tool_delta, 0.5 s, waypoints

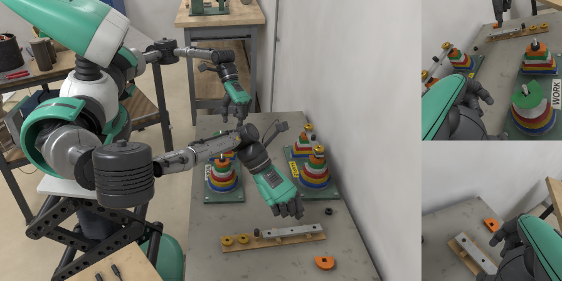R 168 621 603, 26 95 14, 49 -1 -87, 28, tips 15 17 124, 15 76 125, 6 43 74, -10 40 66, -22 39 59. L 43 583 967, -18 97 -15, -63 1 78, 31, tips 15 -15 124, 15 -78 125, 7 -44 74, -10 -40 66, -21 -39 60. Base. Camera 1531, -3 56 83, 100 5 0

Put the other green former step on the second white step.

R489626544484496556499t501500500i500500500m500500500r500500500l500500500 L566488497508517477501t500500500m500500499r500500500l500500500 B500500500
